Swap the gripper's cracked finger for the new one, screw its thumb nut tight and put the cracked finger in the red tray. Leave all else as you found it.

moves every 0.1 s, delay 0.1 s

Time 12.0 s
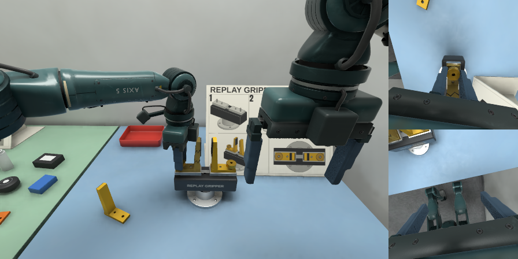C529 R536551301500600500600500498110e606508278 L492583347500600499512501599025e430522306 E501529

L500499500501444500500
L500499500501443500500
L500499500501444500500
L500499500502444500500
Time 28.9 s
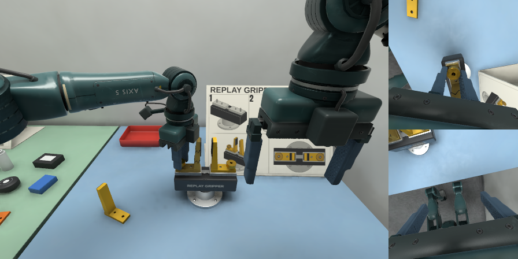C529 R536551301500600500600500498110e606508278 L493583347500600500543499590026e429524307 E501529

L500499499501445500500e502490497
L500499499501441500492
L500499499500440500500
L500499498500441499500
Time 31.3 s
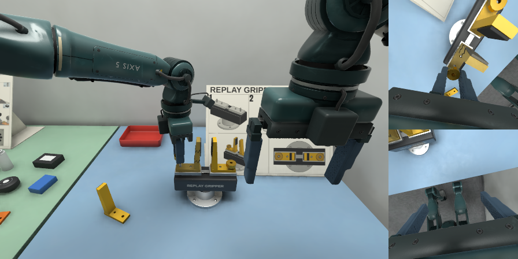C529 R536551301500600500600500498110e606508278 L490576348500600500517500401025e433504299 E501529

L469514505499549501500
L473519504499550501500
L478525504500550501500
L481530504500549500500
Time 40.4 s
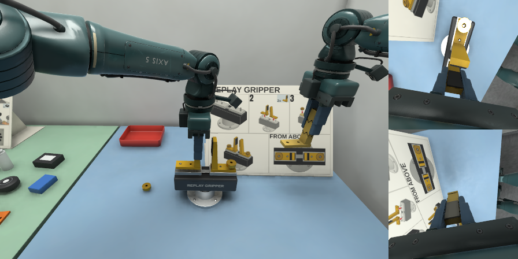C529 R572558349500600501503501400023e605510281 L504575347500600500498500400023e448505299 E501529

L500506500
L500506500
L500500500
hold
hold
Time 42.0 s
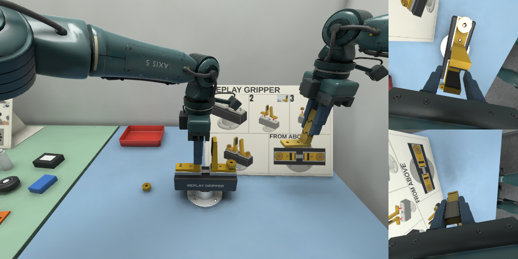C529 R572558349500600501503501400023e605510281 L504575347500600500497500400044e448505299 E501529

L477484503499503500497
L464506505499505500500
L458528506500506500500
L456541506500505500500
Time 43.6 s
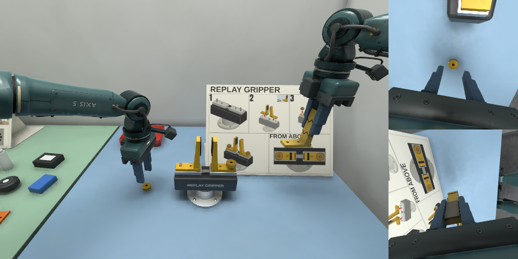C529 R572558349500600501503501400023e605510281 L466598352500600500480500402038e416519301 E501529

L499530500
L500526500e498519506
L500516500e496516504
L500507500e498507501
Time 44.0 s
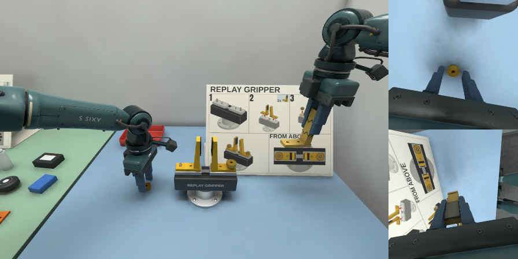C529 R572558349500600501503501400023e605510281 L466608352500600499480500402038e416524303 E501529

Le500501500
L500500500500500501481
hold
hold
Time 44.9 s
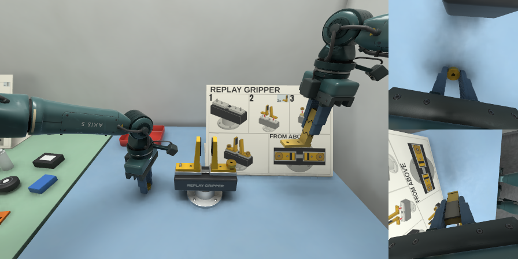C529 R572558349500600501503501400023e605510281 L466610352499600500480499402025e416526304 E501529

L517452497501487500500
L525447496500482500500
L531446495500479500500
L535450494500478500500
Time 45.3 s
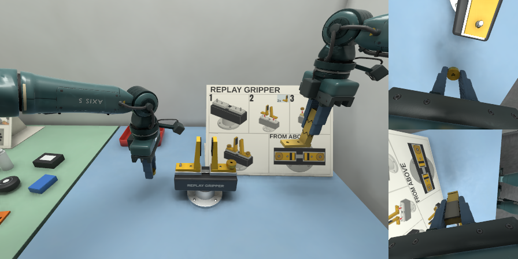C529 R572558349500600501503501400023e605510281 L472591351500600500497500400024e419517301 E501529

L541466493500480500500
L542484493500484500500
L529501495500490500500
L513511498500496499500
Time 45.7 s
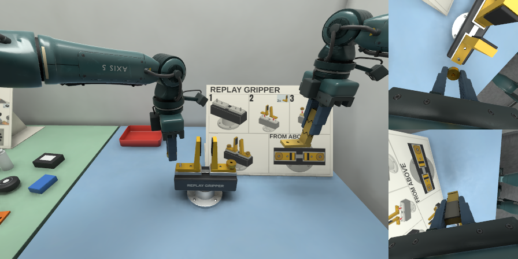C529 R572558349500600501503501400023e605510281 L491576347499600500528500404024e434509301 E501529

L503511500500499499500
hold
hold
hold
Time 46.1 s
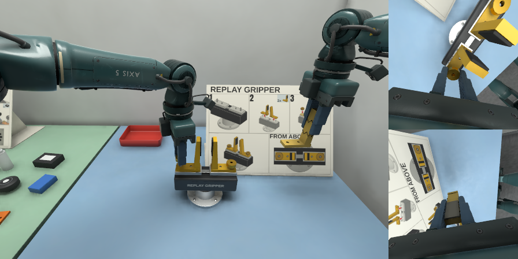C529 R572558349500600501503501400023e605510281 L492579347500600500530500405024e434510302 E501529

hold
L499502500
L499503500
L500504500500499500500
L500504500
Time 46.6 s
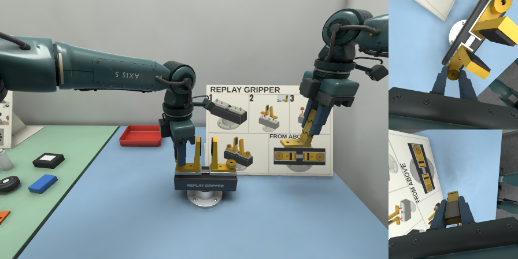C529 R572558349500600501503501400023e605510281 L492580347500600500531500405024e434510302 E501529

L500504500
L500504500
L500504500
L500504500
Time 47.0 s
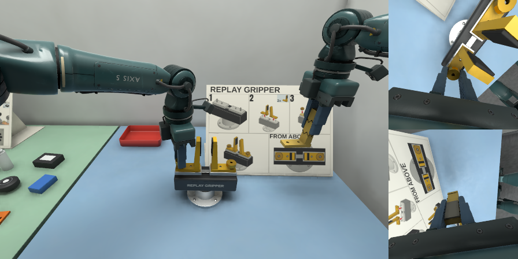C529 R572558349500600501503501400023e605510281 L492582347500600500531500405025e434511303 E501529

L500500500
hold
hold
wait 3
L500501499500525501500
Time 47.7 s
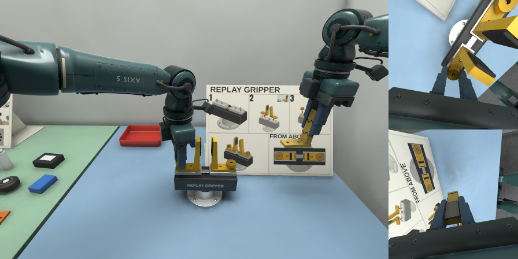C529 R572558349500600501503501400023e605510281 L492582347500600500531500405024e434511303 E501529

L500501499499550501500
L500502499499558501500
L500502499499559501500
L501502499499559501500
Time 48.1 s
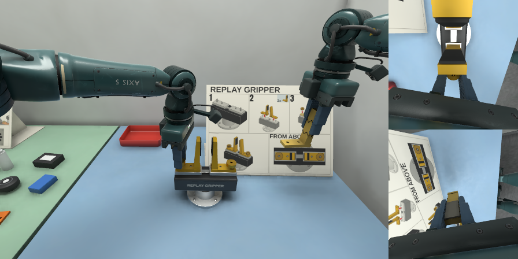C529 R572558349500600501503501400023e605510281 L492582347500600501464501407024e432514304 E501529

L501502498498559501500
L501502498498559501500
L501502498498559501500
L501502498498559501500e499507502
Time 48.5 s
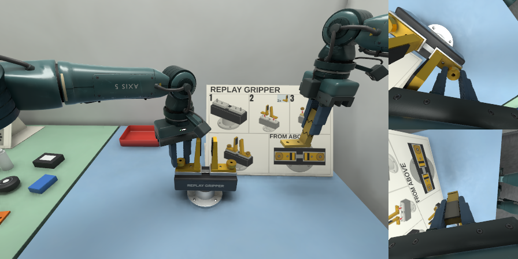C529 R572558349500600501503501400023e605510281 L492582348500600501405501468024e431519305 E501529

L501502498498559501500
L502502497498559501500
L502502497498558501500
L502502497498559501500
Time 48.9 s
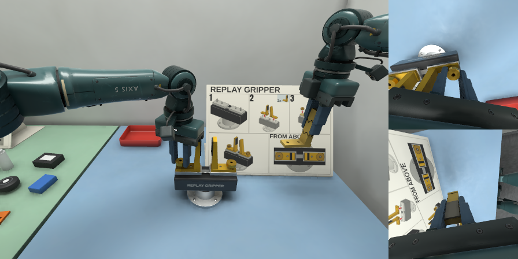C529 R572558349500600501503501400023e605510281 L492582348500600501415500552025e430522306 E501529

L502502497498559501500
L502502497498559501500e500505501
L502502497498559501500
L501503496498560501500
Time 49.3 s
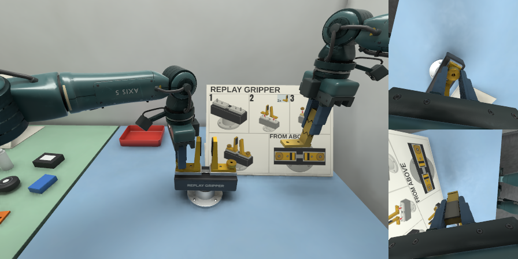C529 R572558349500600501503501400023e605510281 L492582348500600501485499599025e429525307 E501529

L501503496498559501500
L501503496498559501500
L501503496497559501500
L501503496497560501500
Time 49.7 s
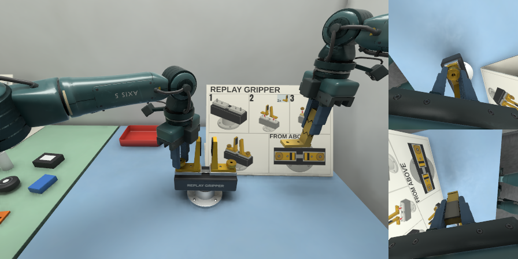C529 R572558349500600501503501400023e605510281 L492582348500600502566499575024e429528308 E501529

L501503496497560501500e501504501
L501503496497559501500e502502501
L501503496497559501500
L501503497497559501500
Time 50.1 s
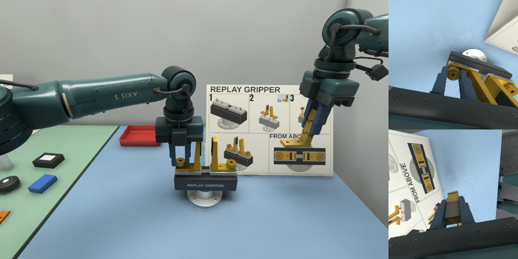C529 R572558349500600501503501400023e605510281 L492582348500600502600500496025e428529308 E501529

L501503497498555502500
L501503497498535501500
hold
hold
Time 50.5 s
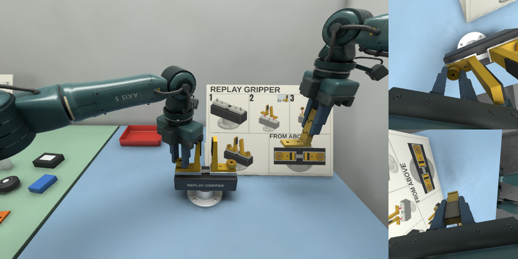C529 R572558349500600501503501400023e605510281 L492582348500600501579501438025e428531308 E501529

hold
L501502498499477500510
L501501498500454500509
L500499500500444500500
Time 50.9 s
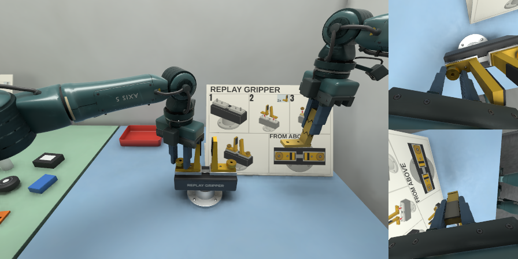C529 R572558349500600501503501400023e605510281 L492583347500600501594500467033e428531308 E501529

L500499501500444500500
L500500501501444500500e501494499
L500500500501444500500
L500499500501444500500
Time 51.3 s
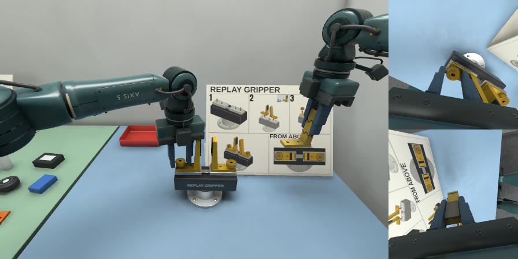C529 R572558349500600501503501400023e605510281 L492583347499600500592500540033e429530308 E501529

L500500500501444500500
L500500500502444499500e500491498
L500500500502444499500
L499499500501444500500
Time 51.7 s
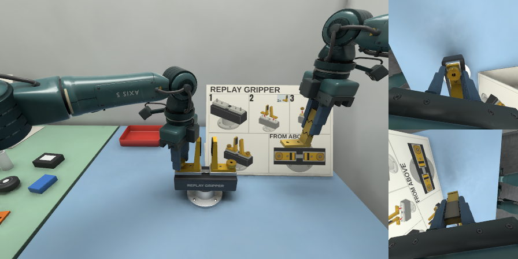C529 R572558349500600501503501400023e605510281 L492582347500600501531500595033e429527308 E501529

L500500500501444500500
L500500500501444499500
L500500500501444499500
L500500500501443500500
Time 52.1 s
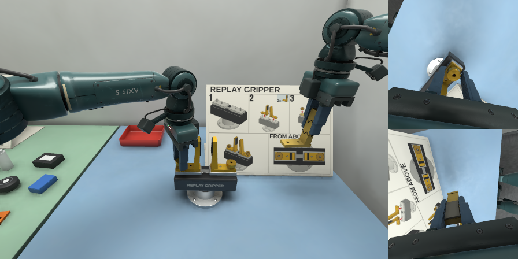C529 R572558349500600501503501400023e605510281 L492582347500600500450500587033e429525307 E501529

L500500500501444500500
L500499500501444500500
L499499500501444499500e501490497
L500500501501444499500
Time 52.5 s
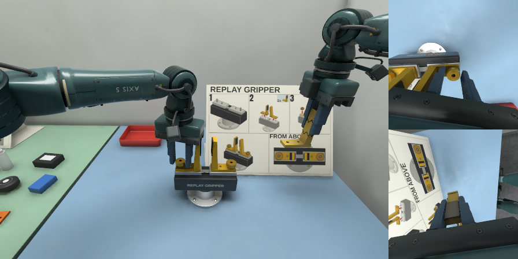C529 R572558349500600501503501400023e605510281 L492582347499600500402499520033e430522306 E501529

L500500500501444500500
L500500500501443500500
L500499500501444500500
L500500500501444499500
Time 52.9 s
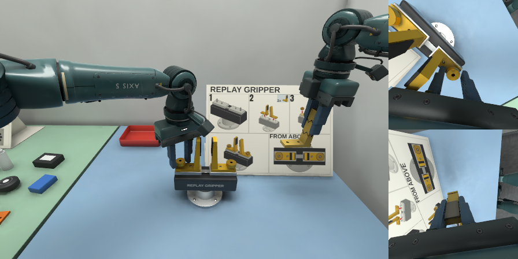C529 R572558349500600501503501400023e605510281 L492582347500600500427500432033e431518305 E501529

L500500501501444499500
L499500500501444500500
L500499500501448500495e506488496
L500499500501468500500
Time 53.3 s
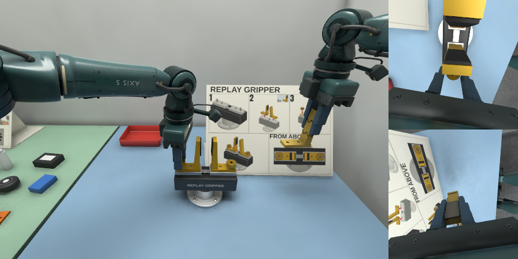C529 R572558349500600501503501400023e605510281 L492583347500600500492500400033e432515304 E501529

L500500500500493500490
L500501500499522500500
L500501500499544500500
L500501500499554500500
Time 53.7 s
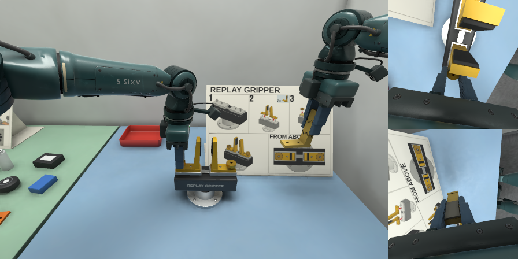C529 R572558349500600501503501400023e605510281 L492582347500600500487500401025e433514304 E501529

L500501499498556501493
L500502499498556501504
L500502499498556501500
L500502499498556501500
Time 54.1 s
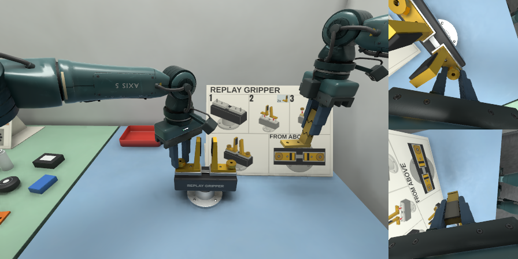C529 R572558349500600501503501400023e605510281 L492582348500600501418500443024e431518305 E501529

L500502499498557501500e500506502
L500502499498557501500
L500502499499556501500
L500502499499556501500
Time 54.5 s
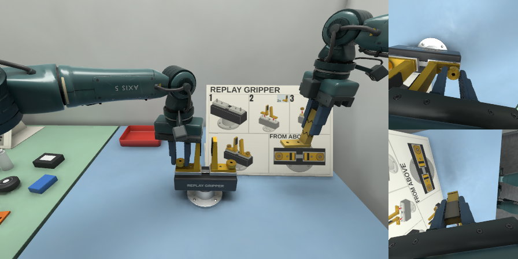C529 R572558349500600501503501400023e605510281 L492582348500600501406500535024e430522306 E501529

L500502498498556501500
L500502498498556501500
L500502498499557501500
L500502499499557501500
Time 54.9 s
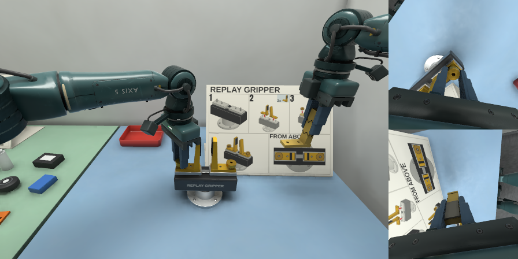C529 R572558349500600501503501400023e605510281 L492582348500600501454500589024e429525307 E501529

L500502499498556502500e502504501
L500502499498556502500
L500502499498556501500
L500502499498556500500
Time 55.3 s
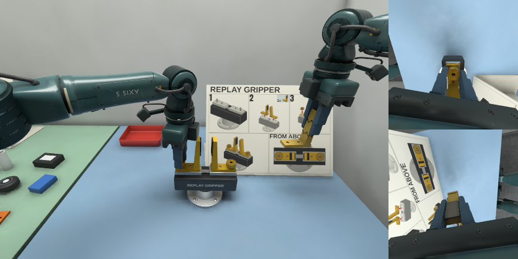C529 R572558349500600501503501400023e605510281 L492582348500600501536499593025e429527308 E501529

L500502499498557501500
L500502499498557501500
L500502499498556501500
L500502499498556501500e502501501
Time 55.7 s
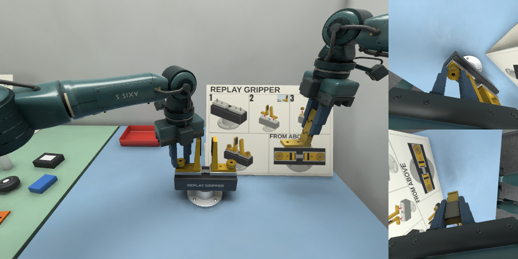C529 R572558349500600501503501400023e605510281 L492582348500600501594500535024e429529308 E501529

L500502499498556501500
L501503499498557501500
L501503499498553501500
L501503499499533501500
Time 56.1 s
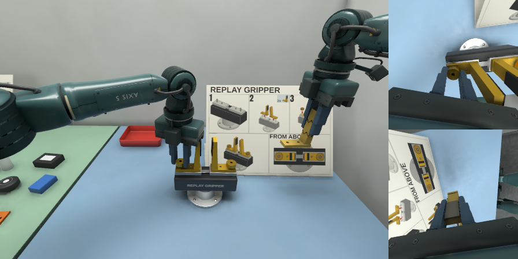C529 R572558349500600501503501400023e605510281 L492582348500600501589500454025e429531308 E501529

hold
hold
hold
L501502499500477500510
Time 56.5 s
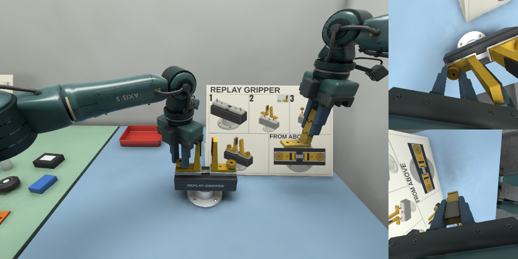C529 R572558349500600501503501400023e605510281 L492582348500600501578501437024e429532309 E501529

L500502499500453500509
L500502499501443500500
L500500500501443500500
L500499500501444500500e502493499
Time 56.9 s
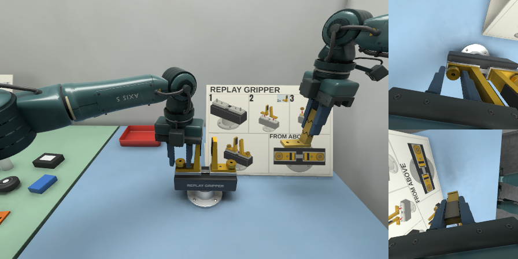C529 R572558349500600501503501400023e605510281 L492583347500600500600500509033e429531308 E501529

L500500501501444500500
L500499500501444500500
L500500500501444499500
L500500500501444499500
